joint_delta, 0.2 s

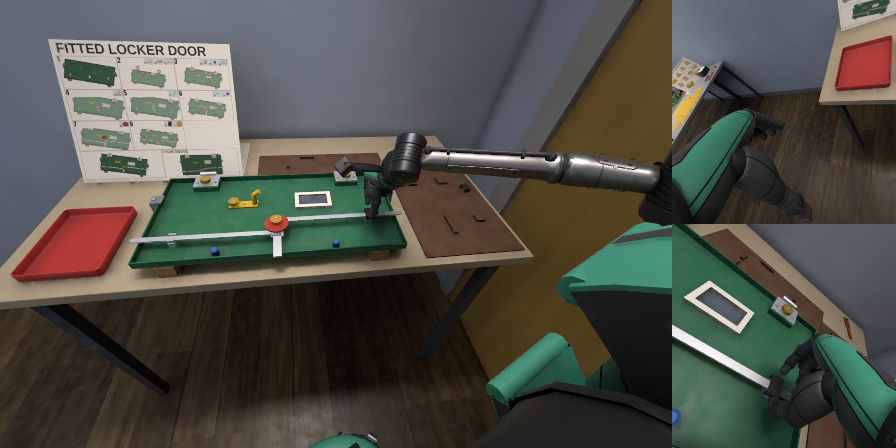R joints 87 81 -96 115 46 -61 72, 494 -373 77, 0 -1 -100, 92 -40 1, 20, tips 15 22 124, 15 71 125, 7 44 66, -10 42 58, -22 41 53. L joints 70 106 -49 131 77 -72 51, 399 399 260, 1 -1 -100, -94 -34 -1, 96, tips 15 12 123, 21 -106 124, 4 -106 125, -13 -107 122, -28 -104 102. Torso joints 268. Base. Head -30 40. Camera 117 -42 500, 60 -38 -70, -49 -87 5

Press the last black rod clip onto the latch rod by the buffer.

R517508522510530474474501t500499500i500501500m500500506r500499504l501499503 L500501499500500501500500 B500500500 E500500
